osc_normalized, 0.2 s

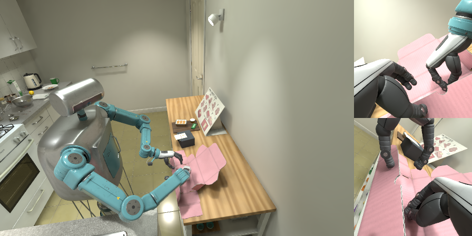R 544 -69 16, 5 15 -99, 46 87 15, 0, tips 13 47 122, 21 48 124, 5 48 123. L 494 2 72, 47 -20 -86, -88 -16 -44, 45, tips 15 -19 124, 21 -79 125, 4 -80 126. Base. Camera 454 -798 911, 7 85 -52, 99 -12 -6

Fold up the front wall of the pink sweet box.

[0.003, 0.000, -0.004, 0.002, -0.001, 0.009, 0.99, 0.000, 0.000, 0.000, 0.000, 0.000, 0.000, 0.000, 0.000, 0.000, -0.134, 0.027, 0.102, 0.023, -0.055, 0.016, 0.11, 0.001, 0.006, 0.003, 0.000, 0.000, 0.000, 0.000, 0.000, 0.000, 0.000, 0.000, 0.000]
